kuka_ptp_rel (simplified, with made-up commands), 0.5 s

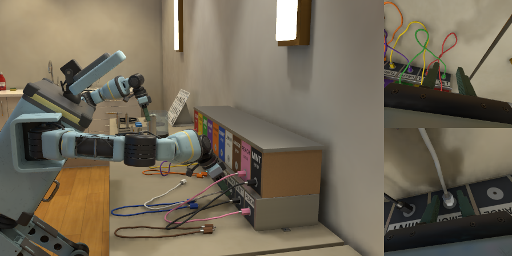R joints 123 32 -99 80 -113 62 -125, 708 -199 50, 50 1 -87, -1 100 0, 38. L joints 150 82 -94 105 94 -97 24, 477 484 229, 26 0 -96, -1 100 -1, 38. Torso joints 308. Base. Camera 309 -1543 557, 19 96 -19, 98 -20 -1

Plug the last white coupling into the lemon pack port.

R: PTP_REL {A1 4.58, A2 2.32, A3 1.92, A4 12.87, A5 1.43, A6 5.61, A7 2.61}
L: PTP_REL {A1 -0.03, A2 -0.06, A3 -0.02, A4 -0.06, A5 -0.01, A6 0.03, A7 -0.01}
